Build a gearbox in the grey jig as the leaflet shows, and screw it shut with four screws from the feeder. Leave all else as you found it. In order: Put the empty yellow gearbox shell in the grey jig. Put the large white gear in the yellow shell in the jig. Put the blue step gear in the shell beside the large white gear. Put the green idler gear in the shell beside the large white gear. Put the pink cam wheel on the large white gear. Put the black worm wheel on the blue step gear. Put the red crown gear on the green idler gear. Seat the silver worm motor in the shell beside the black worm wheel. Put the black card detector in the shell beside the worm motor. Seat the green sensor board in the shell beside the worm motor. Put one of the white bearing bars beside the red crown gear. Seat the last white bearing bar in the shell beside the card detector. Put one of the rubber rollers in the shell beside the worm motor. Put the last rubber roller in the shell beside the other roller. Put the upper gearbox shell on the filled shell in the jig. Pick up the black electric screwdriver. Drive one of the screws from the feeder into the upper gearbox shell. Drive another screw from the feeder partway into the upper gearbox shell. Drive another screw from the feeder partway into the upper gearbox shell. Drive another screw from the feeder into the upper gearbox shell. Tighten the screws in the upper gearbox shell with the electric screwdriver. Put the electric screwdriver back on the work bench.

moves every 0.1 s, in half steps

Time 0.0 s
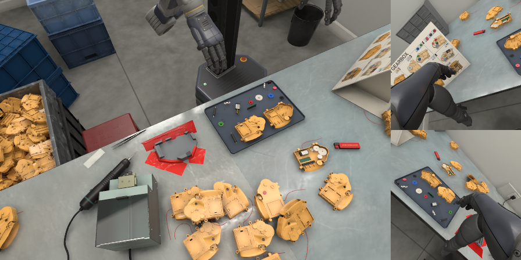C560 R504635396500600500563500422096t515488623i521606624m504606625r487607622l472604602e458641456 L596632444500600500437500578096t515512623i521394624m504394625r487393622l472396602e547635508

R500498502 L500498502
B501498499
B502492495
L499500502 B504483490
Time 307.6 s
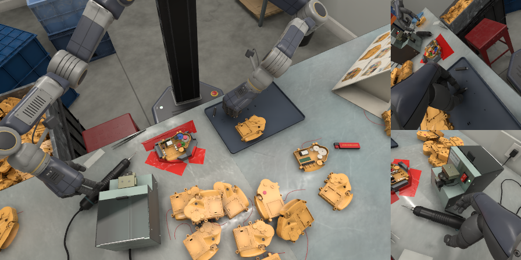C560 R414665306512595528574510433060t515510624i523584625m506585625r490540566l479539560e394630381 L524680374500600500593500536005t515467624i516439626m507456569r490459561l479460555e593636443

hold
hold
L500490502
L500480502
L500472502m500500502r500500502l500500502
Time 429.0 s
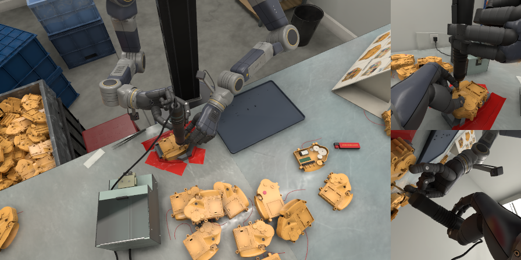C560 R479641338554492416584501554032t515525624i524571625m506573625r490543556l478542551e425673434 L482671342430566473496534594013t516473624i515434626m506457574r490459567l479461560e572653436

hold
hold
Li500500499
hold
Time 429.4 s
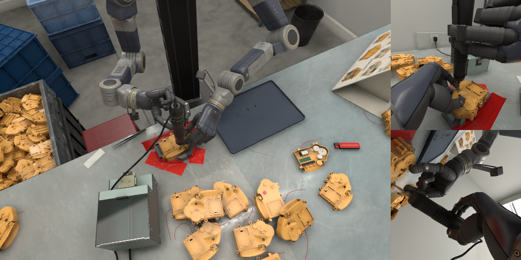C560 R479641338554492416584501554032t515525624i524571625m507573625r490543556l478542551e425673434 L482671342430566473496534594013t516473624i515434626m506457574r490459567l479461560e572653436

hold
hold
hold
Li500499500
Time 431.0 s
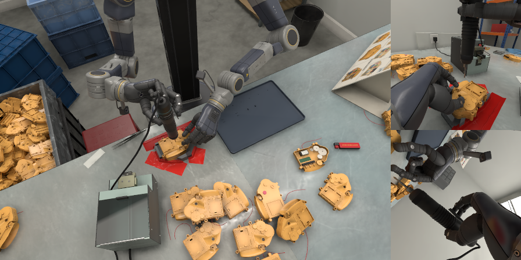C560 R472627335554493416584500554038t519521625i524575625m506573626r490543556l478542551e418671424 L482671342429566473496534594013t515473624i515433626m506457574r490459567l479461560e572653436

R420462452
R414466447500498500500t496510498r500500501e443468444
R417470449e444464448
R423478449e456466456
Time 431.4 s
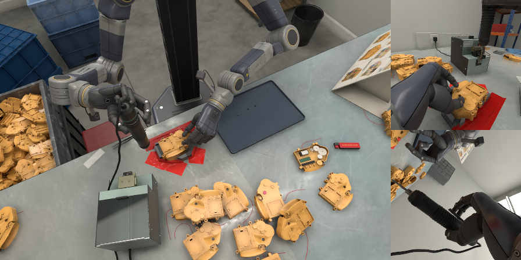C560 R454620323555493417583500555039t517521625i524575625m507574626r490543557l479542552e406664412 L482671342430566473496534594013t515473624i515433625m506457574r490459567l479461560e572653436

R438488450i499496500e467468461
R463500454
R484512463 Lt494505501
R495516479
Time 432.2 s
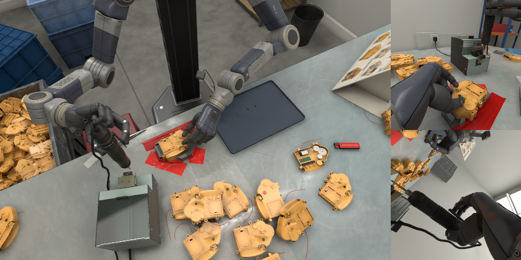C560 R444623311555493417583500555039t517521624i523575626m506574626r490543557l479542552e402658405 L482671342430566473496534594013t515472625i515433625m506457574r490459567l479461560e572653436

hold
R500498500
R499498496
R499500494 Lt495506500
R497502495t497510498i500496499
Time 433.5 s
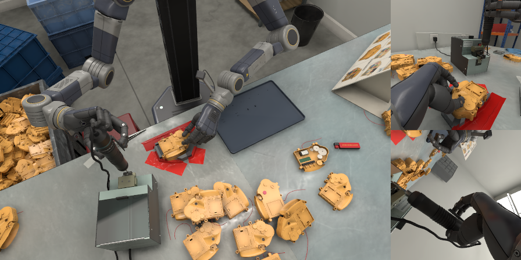C560 R444624309555493417583500555039t516521624i523575625m506574626r490543557l479542552e401658404 L482671342430566473496534594013t515473624i515433625m506457574r490459567l479461560e572653436

R507498502
R507498502
hold
hold
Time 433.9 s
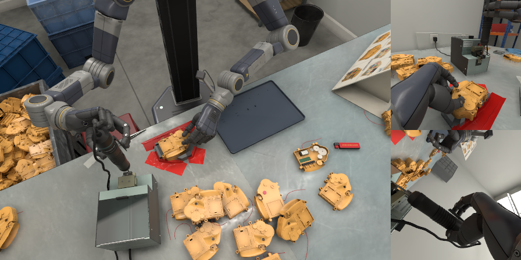C560 R445624309555493417583500555039t516521624i523575625m506574626r490543557l479542552e402658404 L482671342430566473496534594013t515473624i515433625m506457574r490459567l479461560e572653436

hold
R500498502
R500500502
hold
R500500502
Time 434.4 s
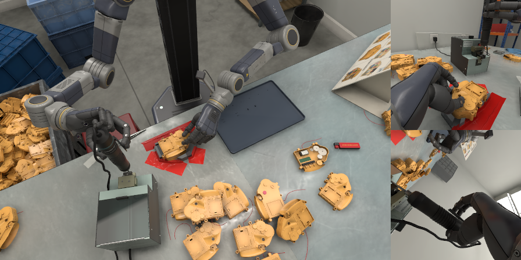C560 R445624309555493417583500555039t516521624i523575625m506574626r490543557l479542552e402658404 L482671342430566473496534594013t515473624i515433625m506457574r490459567l479461560e572653436

R500502502
R500502502
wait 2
R502496501
R502492501
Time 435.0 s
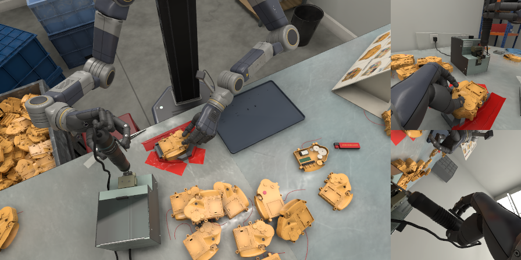C560 R445624309555493417583500555039t516521624i523575625m506574626r490543557l479542552e402658404 L482671342430566473496534594013t515473624i515433625m506457574r490459567l479461560e572653436

R500478502500500500500
R500468502
R500476502
hold
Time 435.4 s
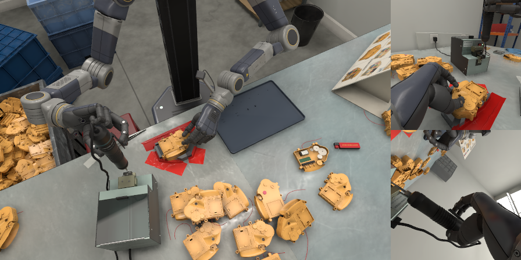C560 R445620309555493417583500555039t516521624i523575625m506574626r490543557l479542552e401657402 L482671342430566473496534594013t515473624i515433625m506457574r490459567l479461560e572653436

hold
hold
hold
R500496516
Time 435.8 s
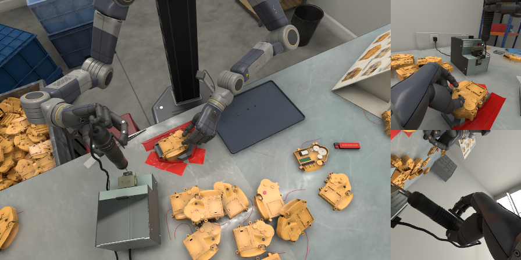C560 R445620309555493417583500555039t516521624i523575625m506574626r490543557l479542552e401657402 L482671342430566473496534594013t515473624i515433625m506457574r490459567l479461560e572653436

R502496531
R514500548e506522533 Lt495505501
R528506561498500499500e516532546
R538512569
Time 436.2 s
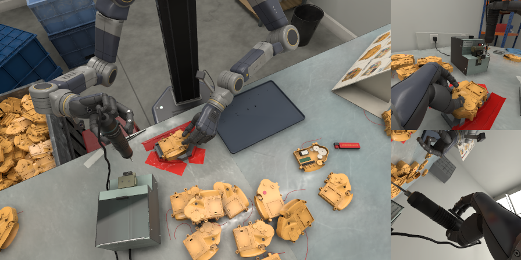C560 R447621319555492417584500555039t516521624i523575625m506574626r490543557l479542552e403662410 L482671342430566473496534594012t515472624i515433625m506457574r490459567l479461560e572653436

R541516572
R543516572498500499500 Lt495506501
R543516572
R543516572498498499500
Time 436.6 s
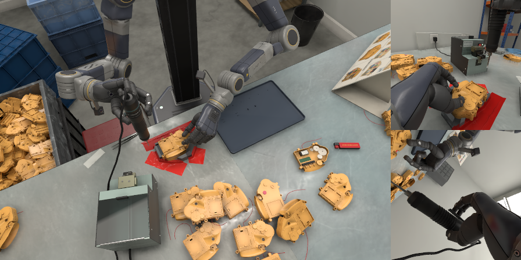C560 R457624335554490416584500554039t516521624i523575625m506574626r490543557l479542552e414670423 L482671342430566473496534594012t516472625i515433625m506457574r490459567l479461560e572653436

R543516572
R545518565
R547520554
R548522542
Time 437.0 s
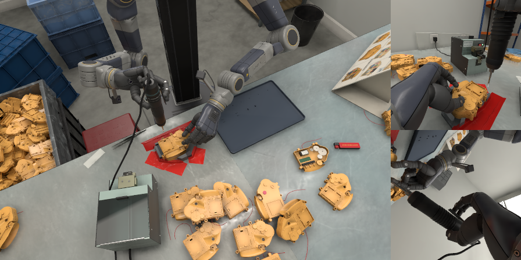C560 R467629349554490417584500555039t516521624i523575625m506574626r490543557l479542552e428673437 L482671342430566473496534594012t516472625i515433625m506457574r490459567l479461560e572653436

R547524531 Lt495507500
R536522522
R527520516
R519516512498500499500
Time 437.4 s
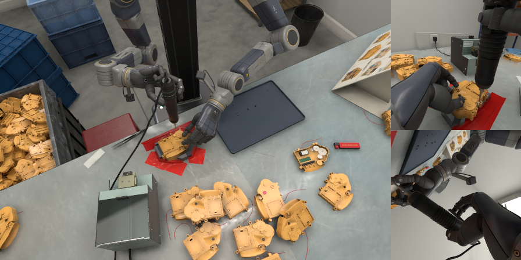C560 R475634354555490417583500555039t516521624i523575625m506574626r490543557l479542552e437673446 L482671342429566473496534594013t516473624i515433625m506457574r490459567l479461560e572653436

R515512509
R508506506
hold
hold
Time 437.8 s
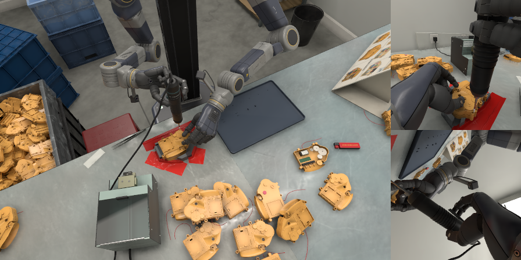C560 R477636355554488417584500555039t516521624i523575625m506574626r490543557l479542552e439672449 L482671342429566473496534594013t516473624i515433625m506457574r490459567l479461560e572653436

hold
hold
hold
hold
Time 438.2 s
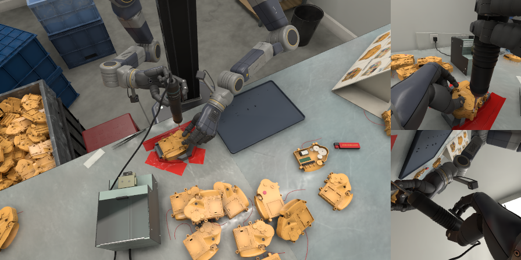C560 R477636355555489417584500555039t516521624i523575625m506574626r490543557l479542552e439672448 L482671342429566473496534594013t516473624i515433625m506457574r490459567l479461560e572653436

R498500500
hold
hold
hold
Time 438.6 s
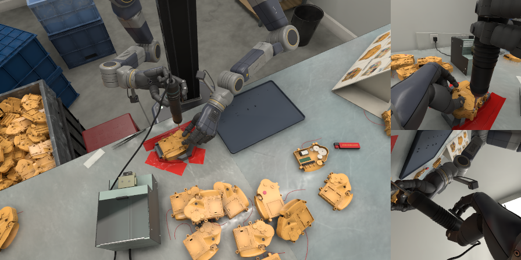C560 R477636355555489417584500555039t516521624i523575625m506574626r490543557l479542552e439672448 L482671342429566473496534594013t516473624i515433625m506457574r490459567l479461560e572653436

R502498501
Lt494506501
R500500502
R500502502
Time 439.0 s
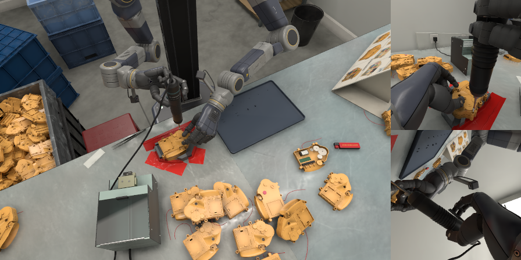C560 R477636355555489417584500555039t516521624i523575625m506574626r490543557l479542552e439672448 L482671342429566473496534594013t516472624i515433625m506457574r490459567l479461560e572653436

R500504500
R500504500
R499502502
hold
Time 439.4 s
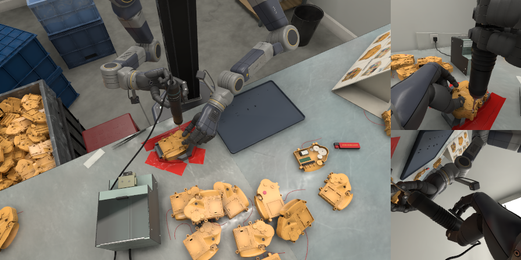C560 R477637355555489417583500555039t516521624i523575625m506574626r490543557l479542552e440672449 L482671342429566473496534594013t516472624i515433625m506457574r490459567l479461560e572653436

hold
hold
R500500502 Lt494507500
R500502502
R500506502
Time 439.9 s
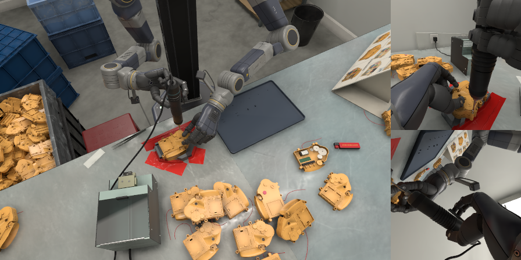C560 R477638355555489417584500555039t516521624i523575625m506574626r490543557l479542552e440672449 L482671342429566473496534594013t516473624i515433625m506457574r490459567l479461560e572653436

R500508500
R500506500
R500506502
Lt494506501
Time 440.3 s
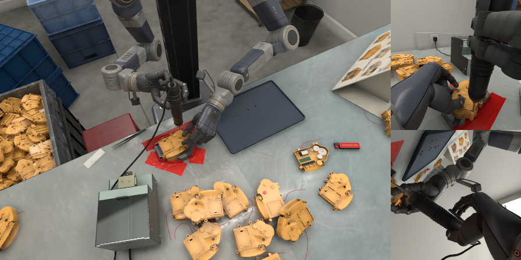C560 R477640355555488417584500555039t515521624i523575625m506574626r490543557l479542552e441672450 L482671342429566473496534594013t516473624i515433625m506457574r490459567l479461560e572653436

Rt500510499i500496500m500494498
hold
hold
hold
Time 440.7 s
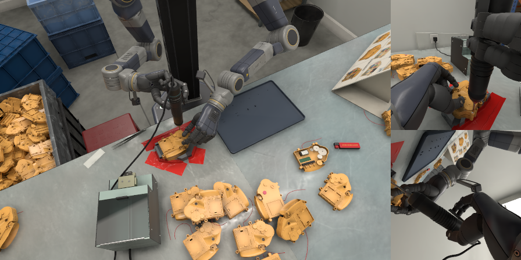C560 R477640355555488417584500555039t515521625i523575626m506574626r490543557l479542552e441672450 L482671342429566473496534594013t516473624i515433625m506457574r490459567l479461560e572653436

Rt501513497i500494499m500492497r500499501l500499501
Rt502523494i499489498m500487495
Rt503533489i499484497m499482494
Rt503533489m499482494r499501499l500500499
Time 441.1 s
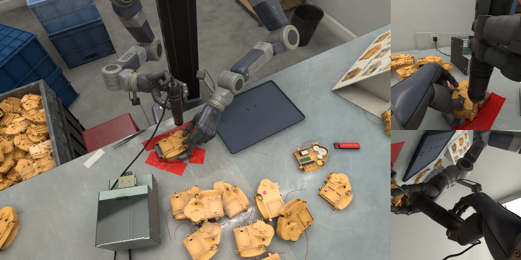C560 R477640355555489417584500555035t515523624i523573625m507573625r490542558l478541553e441672450 L482671342429566473496534594013t516473624i515433625m506457574r490459567l479461560e572653436

R500500502t503532489l500501499
R500500502m499483494r500501498
Rt504531489l500501499
R499502502
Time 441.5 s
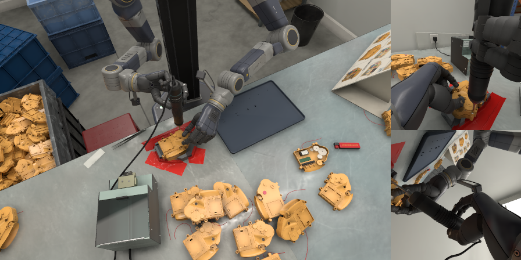C560 R477640355555489417584500555032t515525624i524571625m506572625r490543556l478542551e441672450 L482671342429566473496534594013t516473624i515433625m506457574r490459567l479461560e572653436

hold
hold
hold
hold
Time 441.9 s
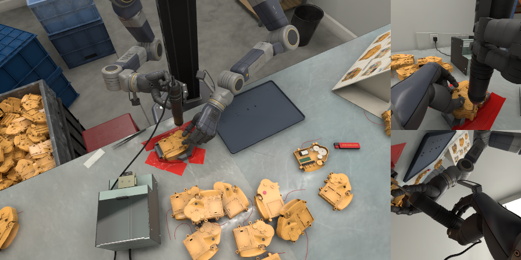C560 R477640355555489417584500555032t515525624i524571625m506572625r490543556l478542551e441672450 L482671342429566473496534594013t516473624i515433625m506457574r490459567l479461560e572653436

hold
hold
hold
hold
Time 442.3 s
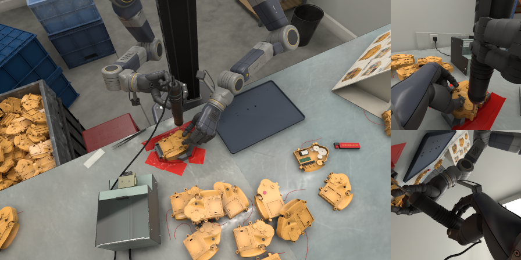C560 R477640355555489417584500555032t515525624i524571625m506572625r490543556l478542551e441672450 L482671342429566473496534594013t516473624i515433625m506457574r490459567l479461560e572653436

hold
hold
hold
hold
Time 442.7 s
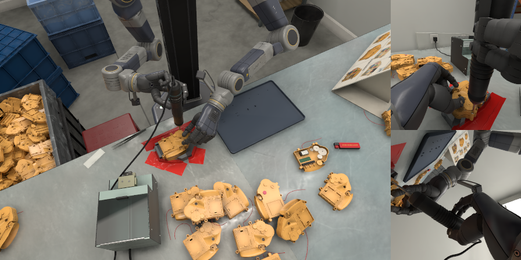C560 R477640355555489417584500555032t515525624i524571625m506572625r490543556l478542551e441672450 L482671342429566473496534594013t516473624i515433625m506457574r490459567l479461560e572653436

hold
Lt493506500
hold
hold
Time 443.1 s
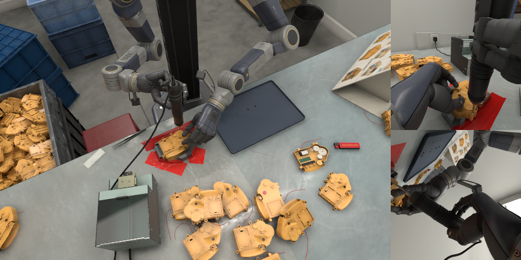C560 R477640355555489417584500555032t515525624i524571625m506572625r490543556l478542551e441672450 L482671342429566473496534594013t515473624i515433625m506457574r490459567l479461560e572653436

Rt505531489i498488497
hold
Lt494505501
hold
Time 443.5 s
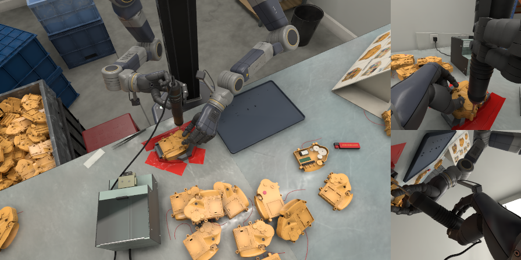C560 R477640355555489417584500555032t515525624i523571625m506572625r490543556l478542551e441672450 L482671342429566473496534594013t515473624i515433625m506457574r490459567l479461560e572653436

hold
hold
hold
hold
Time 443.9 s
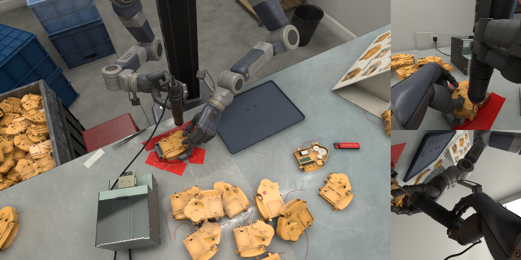C560 R477640355555489417584500555032t515525624i523571625m506572625r490543556l478542551e441672450 L482671342429566473496534594012t515472624i515433625m506457574r490459567l479461560e572653436

hold
hold
hold
hold
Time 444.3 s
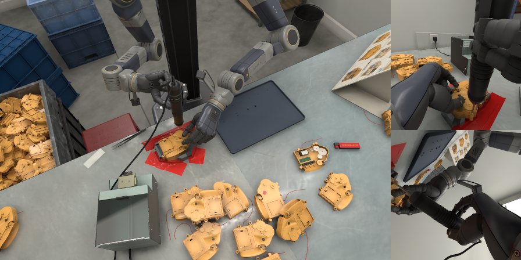C560 R477640355555489417584500555032t515525624i523571625m506572625r490543556l478542551e441672450 L482671342429566473496534594012t515472624i515433625m506457574r490459567l479461560e572653436

hold
Lt494506500
hold
hold
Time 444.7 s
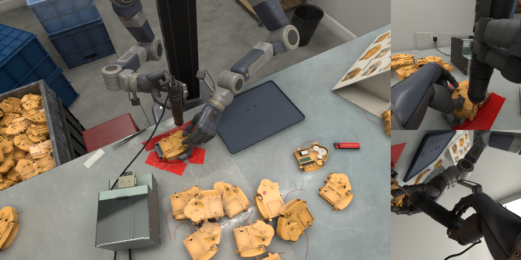C560 R477640355555489417584500555032t515525624i523571625m506572625r490543556l478542551e441672450 L482671342429566473496534594013t515472624i515433625m506457574r490459567l479461560e572653436

hold
hold
Lt495506501
hold
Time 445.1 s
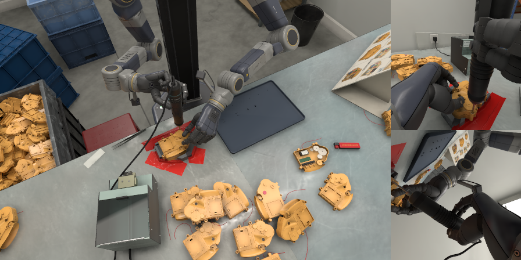C560 R477640355555489417584500555032t515525624i523571625m506572625r490543556l478542551e441672450 L482671342429566473496534594013t515473624i515433625m506457574r490459567l479461560e572653436

hold
hold
hold
hold
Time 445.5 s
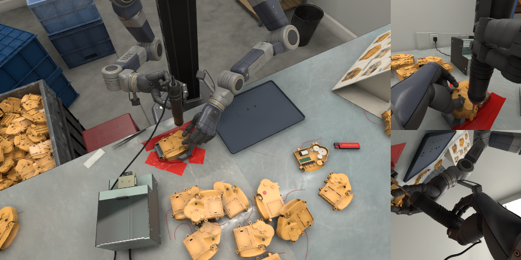C560 R477640355555489417584500555032t515525624i523571625m506572625r490543556l478542551e441672450 L482671342429566473496534594013t515473624i515433625m506457574r490459567l479461560e572653436

hold
hold
hold
hold
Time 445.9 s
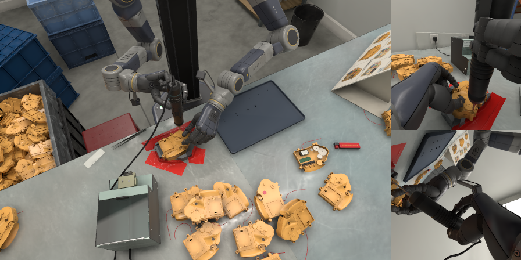C560 R477640355555489417584500555032t515525624i523571625m506572625r490543556l478542551e441672450 L482671342429566473496534594013t515473624i515433625m506457574r490459567l479461560e572653436

R500500500t506535486i499486496m500481493
R500502500i499485496
R500504502t506536485
hold
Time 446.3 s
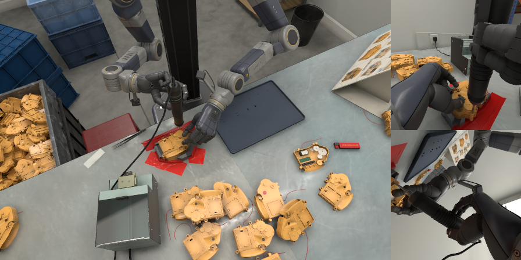C560 R477641355555488417583500555032t516525624i523571625m507572625r490543556l478542551e441672450 L482671342430566473496534594013t515473624i515433625m506457574r490459567l479461560e572653436

hold
R500502502502500500500
hold
R500502500
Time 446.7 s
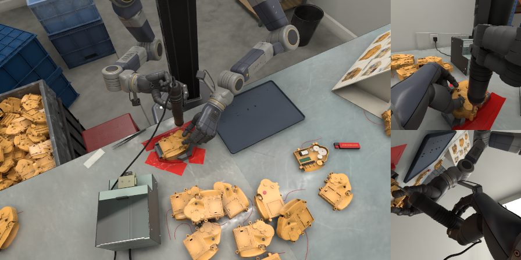C560 R477641355555489417583500555031t515525624i523571625m507572625r490543556l478542551e441672450 L482671342430566473496534594013t515472624i515433625m506457574r490459567l479461560e572653436

hold
hold
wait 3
R499504502
hold
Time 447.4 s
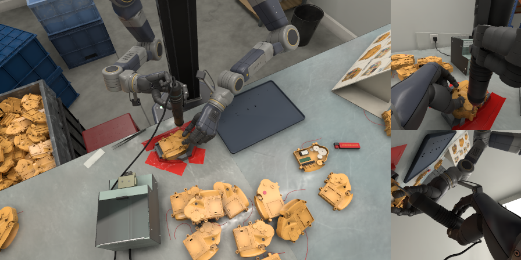C560 R477641355555489417583500555031t515525624i523571625m507572625r490543556l478542551e441672450 L482671342429566473496534594013t515472624i515433625m506457574r490459567l479461560e572653436

R500502500
hold
hold
R498504500 Lt495506501
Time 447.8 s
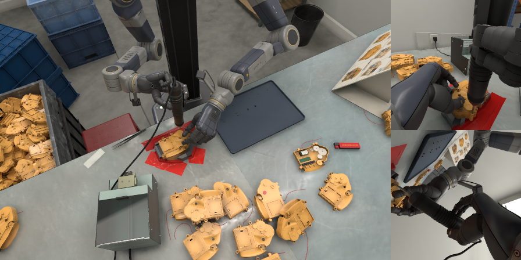C560 R477641355555489417583500555031t515525624i523571625m507572625r490543556l478542551e441672450 L482671342429566473496534594013t515472624i515433625m506457574r490459567l479461560e572653436

Rt508536485
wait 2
Rt507529490i499489498m499485495
Rt506523493i499492498m499488496
Rt506518495i499494499m499490497
